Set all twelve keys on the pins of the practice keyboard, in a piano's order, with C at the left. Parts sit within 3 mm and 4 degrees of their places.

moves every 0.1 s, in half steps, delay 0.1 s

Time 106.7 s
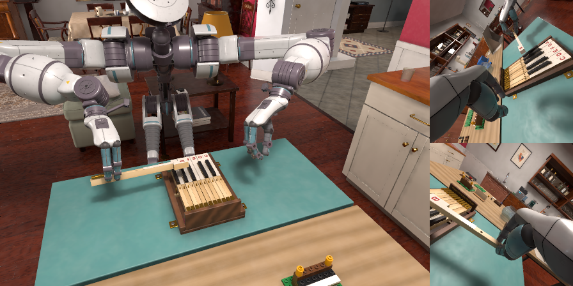C533 R428628413505596472548473416007t521546654i529573656m505573655e303563482 L538619432511594469578511561021t521463653i530421655m506422654e611570561

R556488487503448511500e529488475 L590492544501484493500e511534570
R559490487505446513500e539482468 L583494540501484493500
R560494485506446511500 L572498535501486493500
R562492484507448510500 L553500525500490494500
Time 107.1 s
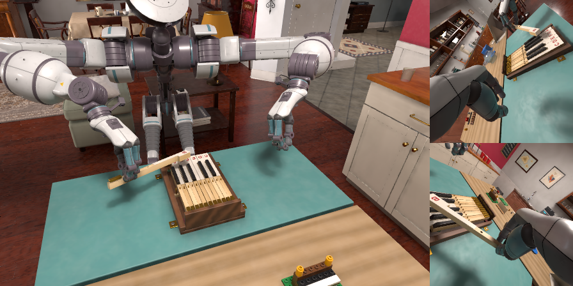C533 R440626411505597476578481441007t521546654i529573656m505573655e309558477 L558617441519594471571507571021t521463653i530421655m506422654e613576577

R563494483507448510500e562496451 L534504516501494496500
R566496482507448510500e559528446 L520504508501496499500
R565500484509446508500 L510504504
R566502482509446508500 L504504501
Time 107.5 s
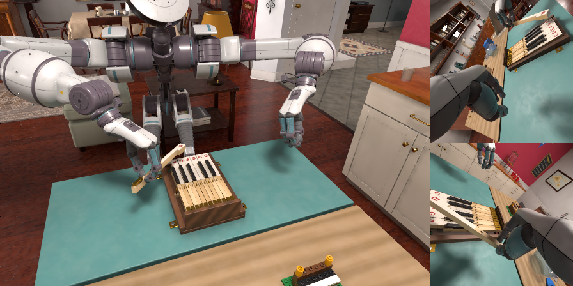C533 R453625408505598482596490474007t521546654i529573656m505573655e322557467 L566617445523593473567505574021t521463653i530421655m506422654e614579583

R569504485507446507500 L503502503
R570512487507448504500
R565520487506452503500e588540454
R549528489504464501500 L499500499
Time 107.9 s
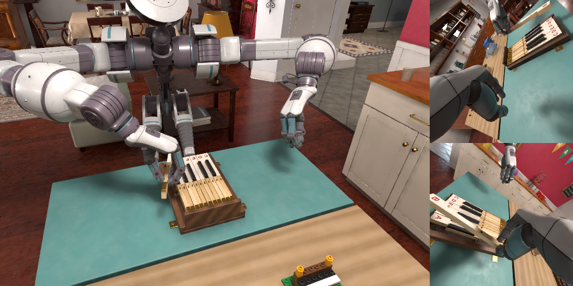C533 R467626404506599490599495513007t521546654i529573656m505573655e340567454 L567618446523593473566505575021t521463653i530421655m506422654e614579584

R535528492501474501500
R518526495500486500500
R508516500
R500510500
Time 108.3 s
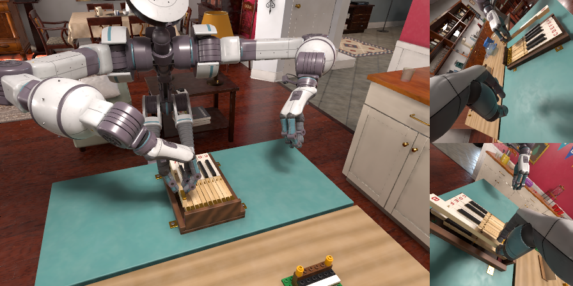C533 R476632403507600494594495534007t521546654i529573656m505573655e352574448 L567618445523594473566505574021t521463653i530421655m506422654e614579584

R500506500499500501500
R500504500
hold
hold
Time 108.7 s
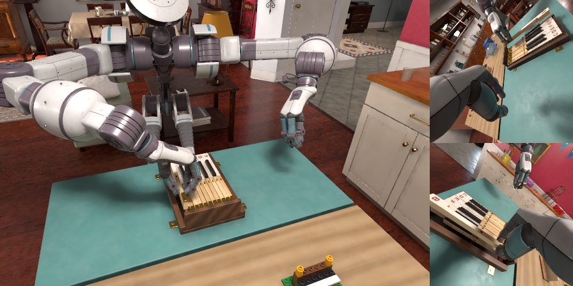C533 R476633403507600493594496534007t521546654i529573656m505573655e352574448 L567618446523593473567505574021t521463653i530421655m506422654e614579584

hold
R496504499498496496500
R493512496497492492500
R494518497496494493500
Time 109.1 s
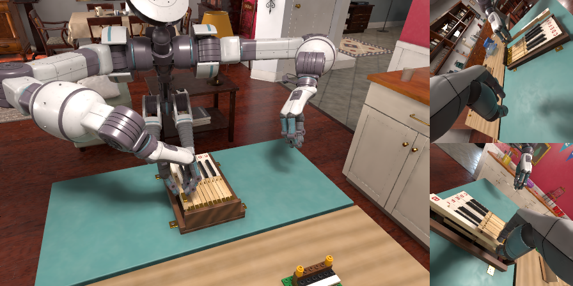C533 R476634402509599492593495536007t521546654i529573656m505573655e352575448 L567618446523593473567505574021t521463653i530421655m506422654e614579584

R499520499e492506503
R501518501497500497500
R501518501
R499518501497500500500
